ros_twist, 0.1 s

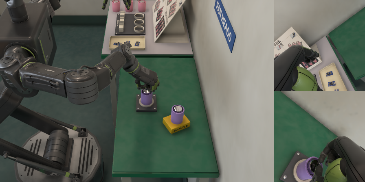R 515 -119 86, -1 0 -100, 100 -5 -1, 1, tips 17 33 104, 19 55 104, 6 43 73, -10 40 65, -21 39 58. L 382 269 272, 0 0 -100, -100 0 0, 96, tips 15 12 123, 21 -106 124, 4 -106 125, -13 -107 122, -28 -104 102. Camera 446 -1043 952, 2 73 -69, 100 -3 0

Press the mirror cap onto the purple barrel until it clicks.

right_twist: {linear: {x: 0.000, y: 0.000, z: 0.000}, angular: {x: 0.00, y: 0.00, z: 0.00}}
right_gripper: {position: 0.004}
right_thumb: {thumb_x: 0.001, thumb_y: 0.016, thumb_z: 0.001}
right_index: {index_x: 0.008, index_y: -0.024, index_z: -0.001}
right_middle: {middle_x: 0.000, middle_y: -0.001, middle_z: -0.010}
right_ring: {ring_x: 0.000, ring_y: 0.000, ring_z: 0.000}
right_little: {little_x: -0.003, little_y: 0.000, little_z: -0.009}
left_twist: {linear: {x: 0.000, y: 0.000, z: 0.000}, angular: {x: 0.00, y: 0.00, z: 0.00}}
left_gripper: {position: 0.096}
left_thumb: {thumb_x: 0.000, thumb_y: 0.000, thumb_z: 0.000}
left_index: {index_x: 0.000, index_y: 0.000, index_z: 0.000}
left_middle: {middle_x: 0.000, middle_y: 0.000, middle_z: 0.000}
left_ring: {ring_x: 0.000, ring_y: 0.000, ring_z: 0.000}
left_little: {little_x: 0.000, little_y: 0.000, little_z: 0.000}
